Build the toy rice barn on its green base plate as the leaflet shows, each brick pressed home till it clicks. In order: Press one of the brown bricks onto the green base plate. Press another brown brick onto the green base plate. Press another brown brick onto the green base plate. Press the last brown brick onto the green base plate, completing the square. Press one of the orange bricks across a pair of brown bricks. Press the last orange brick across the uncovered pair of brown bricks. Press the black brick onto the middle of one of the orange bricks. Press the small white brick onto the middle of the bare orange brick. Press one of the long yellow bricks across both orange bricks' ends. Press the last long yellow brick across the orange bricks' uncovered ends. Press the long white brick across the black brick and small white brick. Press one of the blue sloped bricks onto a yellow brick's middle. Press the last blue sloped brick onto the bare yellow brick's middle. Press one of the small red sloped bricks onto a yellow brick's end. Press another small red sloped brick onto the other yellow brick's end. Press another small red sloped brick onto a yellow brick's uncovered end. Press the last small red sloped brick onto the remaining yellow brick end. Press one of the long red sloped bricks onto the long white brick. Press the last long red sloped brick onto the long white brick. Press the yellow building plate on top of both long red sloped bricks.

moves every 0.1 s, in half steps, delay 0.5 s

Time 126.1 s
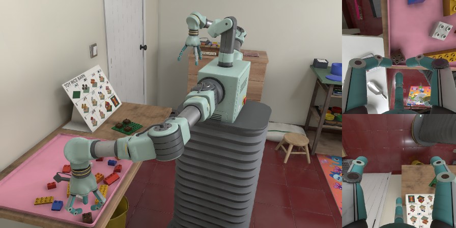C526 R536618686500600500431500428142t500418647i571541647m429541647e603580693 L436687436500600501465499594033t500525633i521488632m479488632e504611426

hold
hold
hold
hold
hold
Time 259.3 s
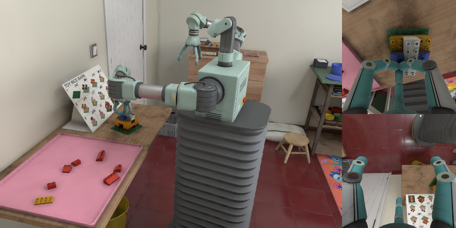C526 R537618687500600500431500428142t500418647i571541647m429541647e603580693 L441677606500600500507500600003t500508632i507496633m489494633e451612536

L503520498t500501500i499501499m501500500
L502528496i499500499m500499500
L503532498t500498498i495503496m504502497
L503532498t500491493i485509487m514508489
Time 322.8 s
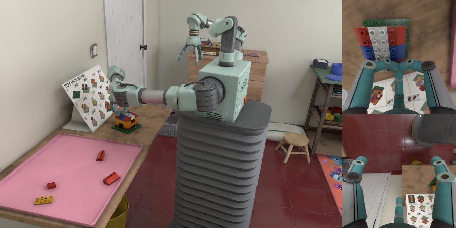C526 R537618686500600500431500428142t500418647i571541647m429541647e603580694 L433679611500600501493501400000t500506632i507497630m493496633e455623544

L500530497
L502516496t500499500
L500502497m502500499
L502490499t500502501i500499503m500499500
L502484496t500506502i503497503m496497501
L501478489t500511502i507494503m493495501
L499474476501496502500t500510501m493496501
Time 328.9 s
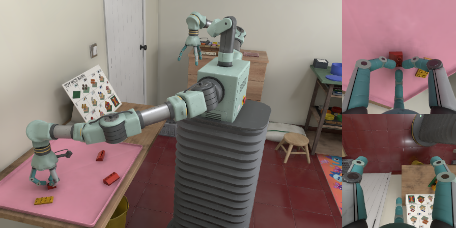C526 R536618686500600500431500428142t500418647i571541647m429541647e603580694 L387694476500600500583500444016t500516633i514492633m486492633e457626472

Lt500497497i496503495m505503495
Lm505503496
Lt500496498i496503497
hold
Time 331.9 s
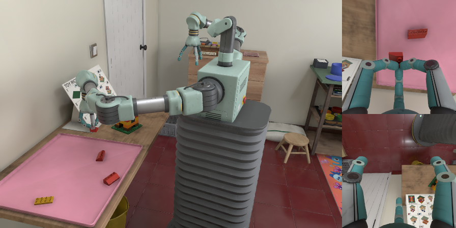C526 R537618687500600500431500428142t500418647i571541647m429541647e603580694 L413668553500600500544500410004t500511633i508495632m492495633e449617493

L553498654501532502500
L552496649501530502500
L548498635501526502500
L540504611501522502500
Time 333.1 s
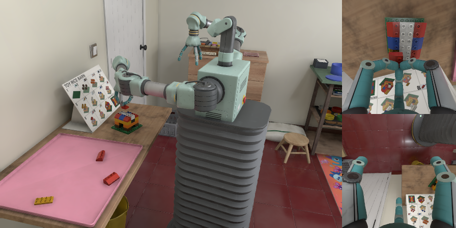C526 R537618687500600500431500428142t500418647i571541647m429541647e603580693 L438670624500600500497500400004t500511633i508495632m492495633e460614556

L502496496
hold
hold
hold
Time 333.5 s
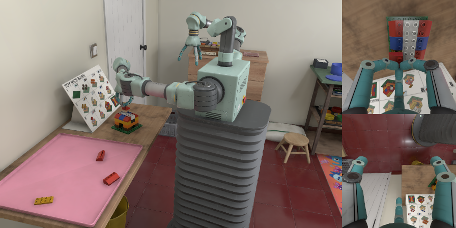C526 R537618687500600500431500428142t500418647i571541647m429541647e603580693 L438672625501600500495500400004t500511633i508495632m492495633e461616558

L501496494
L501496492
hold
hold
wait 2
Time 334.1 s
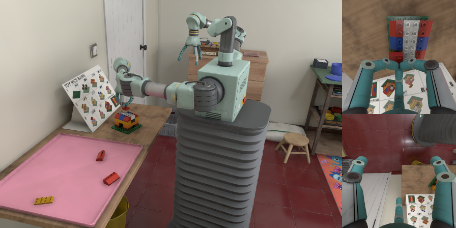C526 R537618687500600500431500428142t500418647i571541647m429541647e603580693 L438672625500600500495500400004t500511633i508495632m492495633e460616557

hold
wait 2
L502498499
L501504502
L498512504
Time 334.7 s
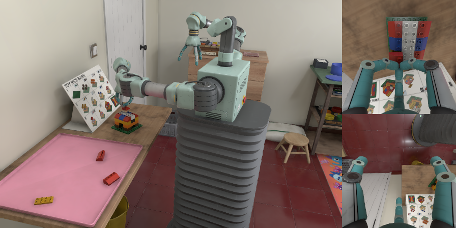C526 R537618687500600500431500428142t500418647i571541647m429541647e603580693 L438672624500600500495500400004t500511633i508495632m492495633e460616557

L500520503
L502522499
L504522495
L504518492
L502512493
L502508493
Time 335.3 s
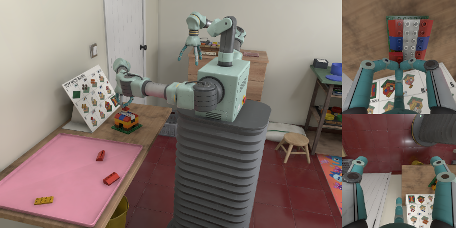C526 R537618687500600500431500428142t500418647i571541647m429541647e603580693 L438673625500600500495500400004t500511633i508495632m492495633e461616557

L502506496
L502506496
hold
hold
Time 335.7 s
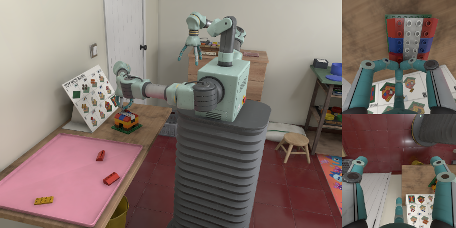C526 R537618687500600500431500428142t500418647i571541647m429541647e603580693 L438677625500600500495500400004t500511633i508495632m492495633e461619558

Lt500495497i494504495m507504495
Li493504495
Lt500494496i492505494m508505494
hold
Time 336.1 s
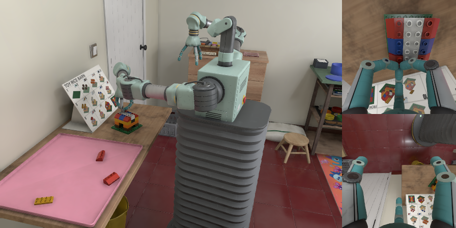C526 R537618687500600500431500428142t500418647i571541647m429541647e603580693 L438679625500600500495500400004t500511632i508495632m492495633e461620557

hold
L502502496t500496497i494503496m506503496
L503504498t500499499i498501499m502501499
L503502498t500501500i501500500m499500500
L503498498t500503500i502499500m498499500
L504492495t500503500i503498500m497498500
L505486496t500497499i497502498m504502498
L509484495t500495498i494504497m506503497
L515486496t500494498i493504496m507504496
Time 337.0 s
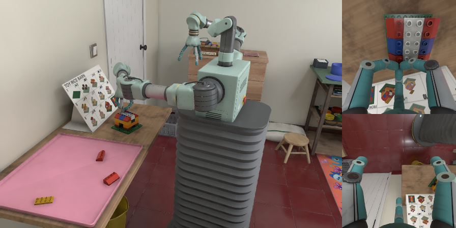C526 R537618687500600500431500428142t500418647i571541647m429541647e603580693 L438679625500600500495500400004t500511632i508495632m492495633e461620557

L520492497t500499501i499500501m501500501
L520498497t500497502i497501502m503501502
L516504498m503501501
L508510497t500495500i496502500m504502500
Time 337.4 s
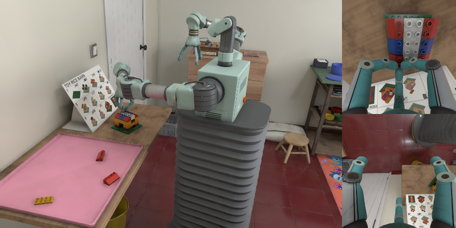C526 R537618687500600500431500428142t500418647i571541647m429541647e603580693 L438678625500600500495500400005t500511632i509495632m491495632e461620557

L503514498t500497498i496502497m504502497
L502518496t500493495i491505493m509505493
L503526498t500486489i481511482m519511482
L503532498t500480483i475515471m526515472
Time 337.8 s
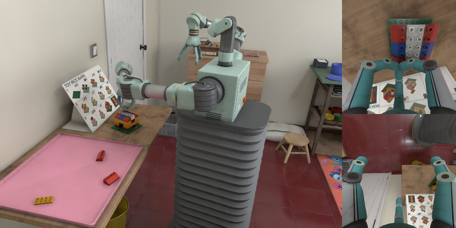C526 R537618687500600500431500428142t500418647i571541647m429541647e603580693 L441677625500600500495500400000t500508633i507496633m493496633e460619556

L503532498t500480483i475515471m526515471
L504536495m526515472
Lm526515473
Li475515473
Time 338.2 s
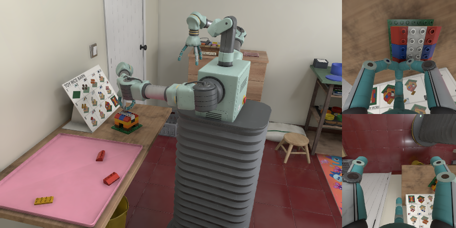C526 R537618686500600500431500428142t500418647i571541647m429541647e603580693 L441679625500600500496500400000t500507632i506496633m494496633e460620556

hold
hold
hold
L504520495
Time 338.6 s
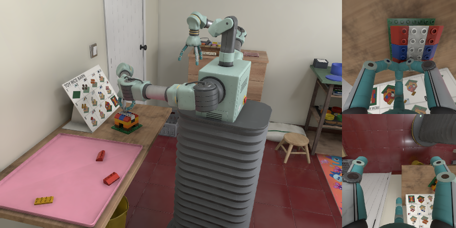C526 R537618686500600500431500428142t500418647i571541647m429541647e603580694 L441679625499600501495501400000t500506631i505497631m494497631e461621557

L504504495
L504494495t500487490i482511482m519511482
L504486495t500497497i494504494m507504494
L505480486499502498500t500509501i507496500m493496500
L506474475500506500500t500510501i509495501m492495501
L507474447500516500500
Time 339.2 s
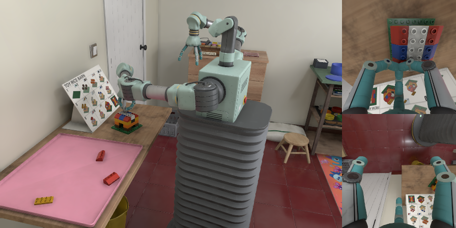C526 R537618686500600500431500428142t500418647i571541647m429541647e603580694 L441679625499600501495501400000t500506631i505497632m494497631e461621557

L507476417500528500500
L507482381500542500500i502499500
L509488357500550500500
L512494342500556500500
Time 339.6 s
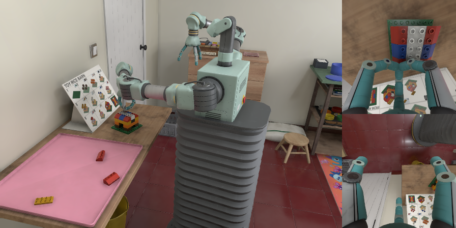C526 R536618687500600500431500428142t500418647i571541647m429541647e603580693 L441678624500600500495500400002t500509631i508496632m492496631e460620556

L513496336499558498500
L514498335499558498500
L514498335499558498500
L513498336499558498500
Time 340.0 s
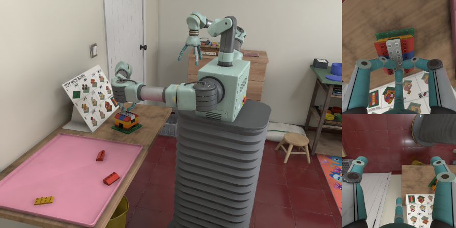C526 R537618687500600500431500428142t500418647i571541647m429541647e603580693 L442674610499600500478500403015t500516632i514492633m487492633e454618543

L513498336499558498500
L513498336499558498500
L513498336500558500500
L513498336500558500500
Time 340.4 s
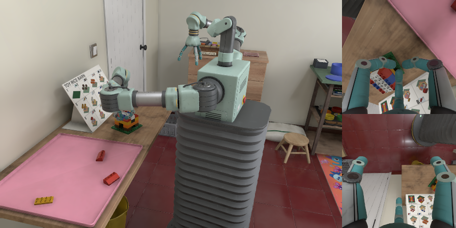C526 R537618686500600500431500428142t500418647i571541647m429541647e603580693 L443674583499600500447500415015t500516632i514492632m487492633e448617516

L513500336500558500500
L513508336499558498500
L513520339499558498500
L513534343499556498500
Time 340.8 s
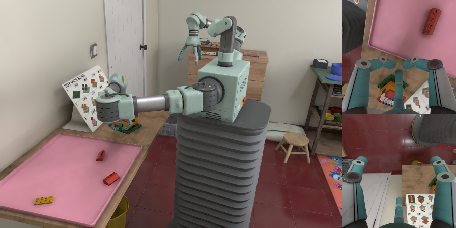C526 R537618687500600500431500428142t500418647i571541647m429541647e603580694 L445674555500600500421500439015t500516632i514492632m487492633e450614488

L512542352500554500500
L511546373498546501500
L509544400498536501500
L506536435498524501500
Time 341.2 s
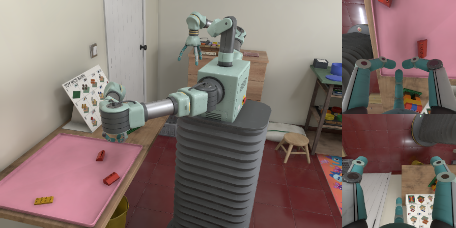C526 R537618686500600500431500428142t500418647i571541647m429541647e603581694 L446675527500600500405500469016t500516632i514492632m487492633e461611462

L503526465
L502516486500506500500
hold
hold
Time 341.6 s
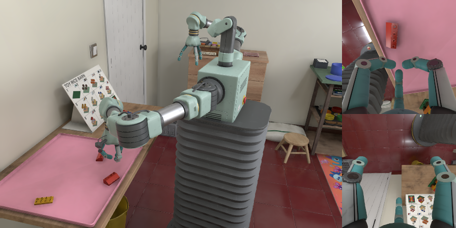C526 R537618686500600500431500428142t500418647i571541647m429541647e603580694 L447682503500600500400500498016t500516632i514492632m487492633e478612442

hold
L502498499
hold
hold
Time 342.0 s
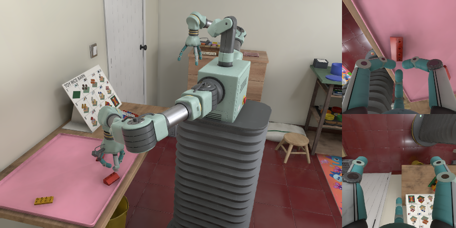C526 R537618686500600500431500428142t500418647i571541647m429541647e603580694 L448687497500600500400500506016t500516632i514492632m487492633e483613437

hold
hold
L502498503
L502500503
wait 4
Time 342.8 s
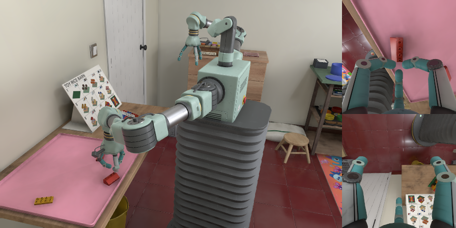C526 R537618686500600500431500428142t500418647i571541647m429541647e603580694 L448687497500600500400500506016t500516632i514492632m487492633e483613437

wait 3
L500502500
L501514502
L501524502
L501532502500498500500
L501530502
L503524500
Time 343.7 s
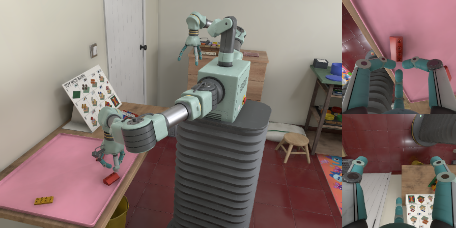C526 R537618686500600500431500428142t500418647i571541647m429541647e603580694 L448688497500600500400500506016t500516632i514492632m487492633e483613438

L502514499t500495500i496502500m504503500
hold
L502500499t500495500i496502500m505503500
Lt500496500i496503500m505503500
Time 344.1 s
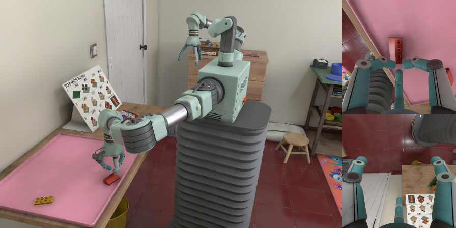C526 R537618686500600500431500428142t500418647i571541647m429541647e603580694 L448691497500600500400500506016t500516632i514492632m487492633e482614438

Lt500496500i496503500m505502500
Lt500501500i498501500m501500500
Lt500498498i497502497m503502497
Lt500497497i495503495m505503495
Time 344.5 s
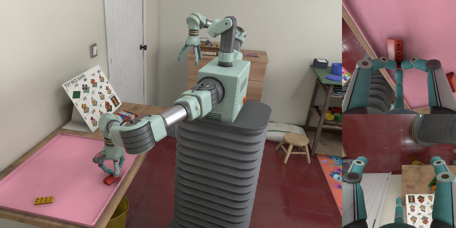C526 R537618686500600500431500428142t500418647i571541647m429541647e603580694 L447695497500600500400500506010t500513632i512493633m489494633e481615439

Li496502496
hold
Li495503496m505503496
Lt500496498i494503496m506503496
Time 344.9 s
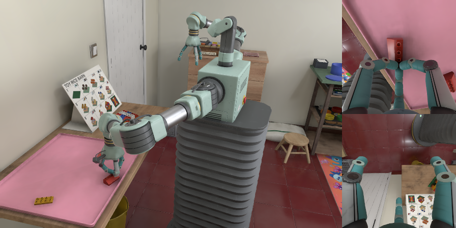C526 R537618686500600500431500428142t500418647i571541647m429541647e603580694 L448694497500600500400500506004t500511633i509495633m492495633e481615439

Lt500495497i494504495m507504495
Li493504495
L502494499i492505494m508505494
L501486502
L500472513500494500500
L498456534500488500500
L497440558500478500500
L495428582500470500500
L492422602500462500500
L491420613500458500500
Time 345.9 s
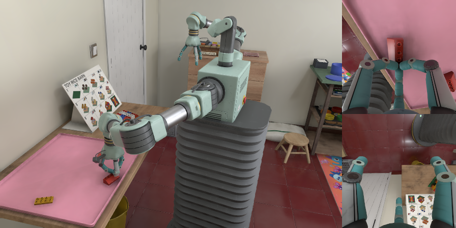C526 R537618686500600500431500428142t500418647i571541647m429541647e603580694 L448694498500600500400500505004t500510632i509495632m492496632e481615439

L492426617500456500500
L492434617500456500500
L492448617500456500500
L492464617500456500500
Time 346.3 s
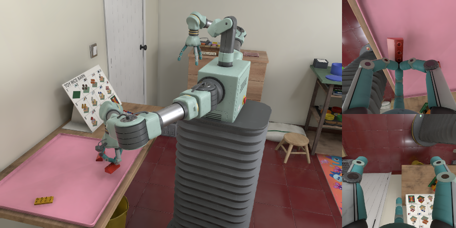C526 R537618686500600500431500428142t500418647i571541647m429541647e603580694 L447684508500600500400500492004t500510632i509495632m492496632e477614443

L492480617500456500500
L493492616500456500500
L492496617500456500500
L493498616501456502500
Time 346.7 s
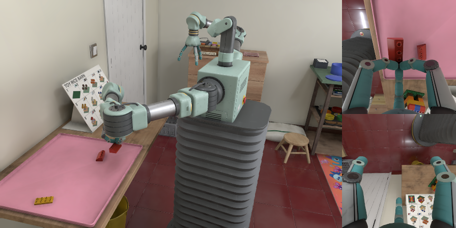C526 R537618686500600500431500428142t500418647i571541647m429541647e603580694 L445672528500600500406500467004t500510632i509495632m492496632e464612457

L492498617501456502500
L491498616501456502500
L492498614500454500500
L492498614501456502500
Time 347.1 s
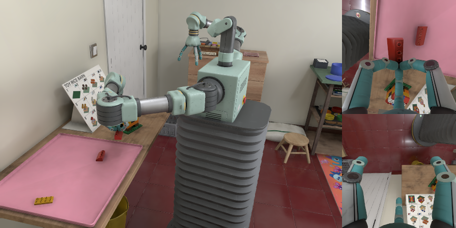C526 R537618687500600500431500428142t500418647i571541647m429541647e603580694 L444669548500600499417500444004t500510632i509495632m492496632e454612476

L492498614501456502500
L491498616503456500500
L491498616503456500500
L492498614501456502500
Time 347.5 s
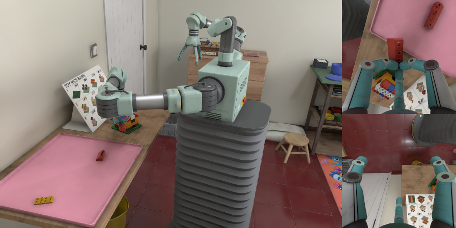C526 R537618687500600500431500428142t500418647i571541647m429541647e603580694 L443669568500600499435499424004t500510632i509495632m492496632e448614496

L492498612501456502500
L493496609501458502500
L493498599501462502500t500494496i492504495m508504494
L494504580501468502500
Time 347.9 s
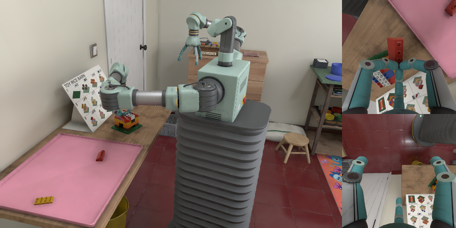C526 R537618687500600500431500428142t500418647i571541647m429541647e603580694 L441669589500600499457500410004t500510632i509495632m492496632e448615516

L497510558500476500500
L498516534
L499516516501494502500
L500512503501498502500
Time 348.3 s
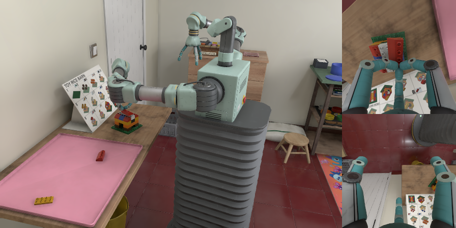C526 R537618687500600500431500428142t500418647i571541647m429541647e603580693 L440669608500600500482500402004t500510632i509495632m492496632e451616537

hold
L502500496
hold
hold
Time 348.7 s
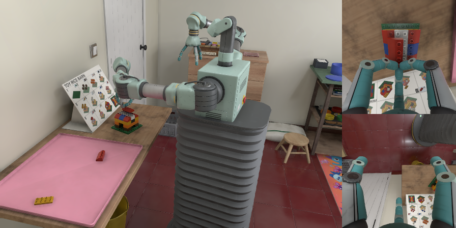C526 R537618687500600500431500428142t500418647i571541647m429541647e603580693 L439671619500600499495499400004t500510632i509495633m492496633e457616550

hold
L502498496
hold
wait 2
L502500496500498500500
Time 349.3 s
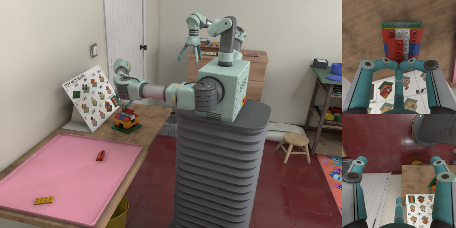C526 R537618687500600500431500428142t500418647i571541647m429541647e603580693 L439672619500600500495500400004t500510632i509495633m492496633e457617551

L502502496
L502504496
L502504496
L502506496
hold
L503502498
hold
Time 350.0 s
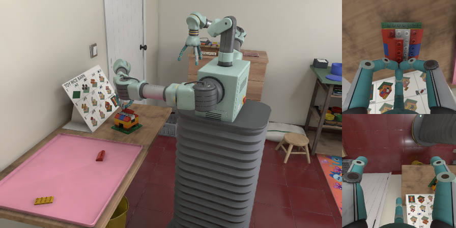C526 R537618687500600500431500428142t500418647i571541647m429541647e603580693 L439673619500600499496499400004t500510632i509495633m492496633e457618551

hold
hold
hold
Lt500497498i496503497m505503497
